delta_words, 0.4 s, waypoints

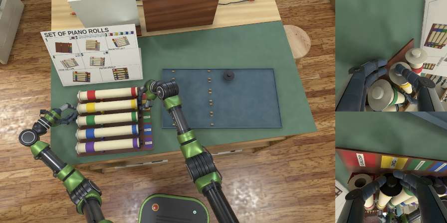R -135 1156 409, -46 86 -22, 37 -4 -93, 22, tips 0 -19 144, 12 13 145, -12 26 147. L -476 1163 361, 46 74 48, 32 -65 70, 18, tips 0 18 146, 12 -17 146, -12 -16 147. Base. Camera 1194, 0 95 30, 100 0 0

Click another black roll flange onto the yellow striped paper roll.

R right 6 up 7 away 1 tipaway 0 open 14t500489502i500509501m500496500 L right 1 down 1 away 1 tipaway 0 open 2t500502501i500500500m500500500 B500500500
